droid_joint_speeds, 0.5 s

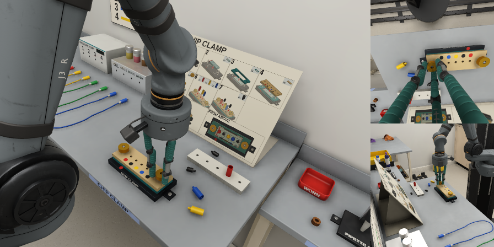R joints 85 -22 14 131 -10 42 -48, 195 -392 59, 0 1 -100, 45 89 1, 27. Torso joints 695. Base. Camera -195 -233 502, 72 -39 -57, -40 -91 10

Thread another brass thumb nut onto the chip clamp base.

[-0.35, 0.54, -0.04, 0.06, -0.01, -0.04, 2.07, 0.83, 0.000, 0.000, 0.000, 0.000]
